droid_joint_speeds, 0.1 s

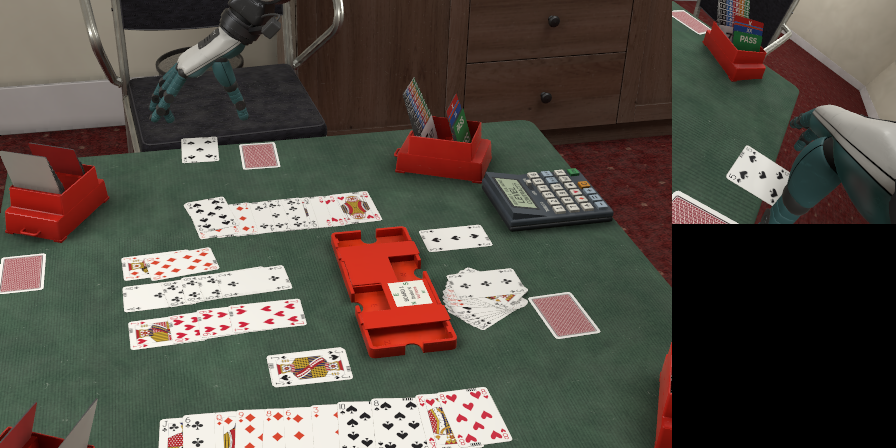R joints 49 79 43 47 -28 31 -27, 1017 -518 55, 1 2 -100, 100 -3 1, 96, tips 15 -12 123, 24 125 114, 0 103 127, -15 127 113. Camera 1094 1007 735, -16 -85 -50, -98 19 0

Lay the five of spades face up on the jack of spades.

[-0.03, 0.20, 0.17, -0.43, 0.06, 0.17, -0.29, 0.00, 0.000, 0.000, 0.000, 0.000, 0.000, 0.000, 0.000, 0.000, 0.000, 0.000, 0.000, 0.000]
